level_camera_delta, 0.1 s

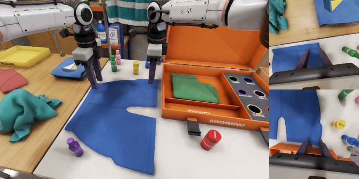R 77 336 452, 0 100 0, 17 0 99, 44. L -163 335 420, 0 100 0, 18 0 98, 44. Base. Head -5 42. Camera 1178, 0 67 74, 100 0 0

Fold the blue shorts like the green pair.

R501507501500500500500 L499507500 B500500500
